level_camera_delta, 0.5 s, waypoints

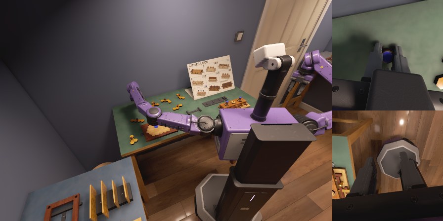R 794 557 829, 1 100 0, 59 0 -81, 40. L -277 730 1028, 0 93 37, 100 0 1, 20. Base. Camera 748, -4 63 78, 100 7 0

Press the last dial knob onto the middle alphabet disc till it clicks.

R500500500 L541432496500500500480 B500500500
